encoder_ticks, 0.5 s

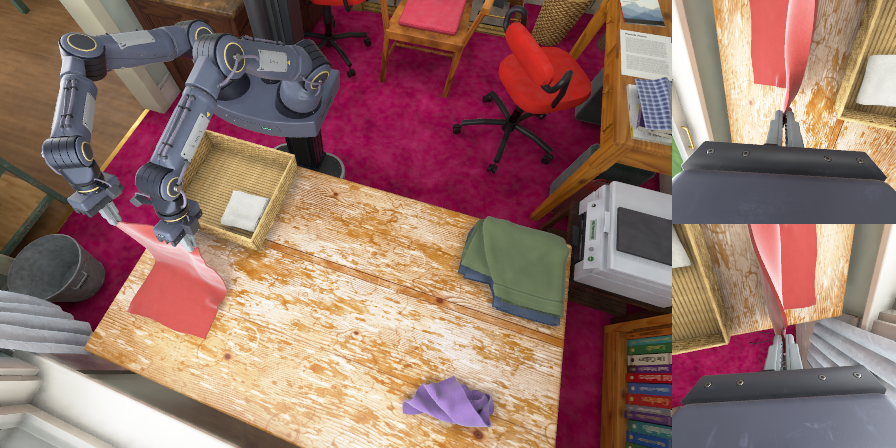R joints 8 61 49 54 -68 76 -57, 688 -135 1048, 29 0 -96, 96 0 29, 5. L joints -31 61 -44 51 17 62 -88, 687 104 1048, 28 0 -96, -96 0 -28, 4. Torso joints 567. Base. Camera 836 594 1837, -38 -17 -91, -33 94 -4
2139,2741,2605,2657,1269,2912,1394,5,1695,2746,1549,2634,2245,2751,1044,4,567,0,0,2048

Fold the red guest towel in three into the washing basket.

2117,2668,2613,2660,1282,2934,1393,7,1648,2673,1533,2645,2212,2763,1058,0,566,0,0,2048
